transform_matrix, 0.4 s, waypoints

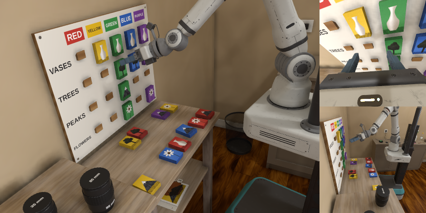R 575 398 1125, 84 40 -36, 35 -92 -18, 72. Camera -200 1028 1436, 62 -63 -47, -74 -66 -9
matrix: 0.403 0.354 0.844 0.575 -0.027 -0.917 0.398 0.398 0.915 -0.183 -0.360 1.125; gripper: 0.072

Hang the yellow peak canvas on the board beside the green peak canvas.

matrix: 0.772 0.366 0.520 0.494 0.050 -0.850 0.524 0.467 0.634 -0.378 -0.675 1.037
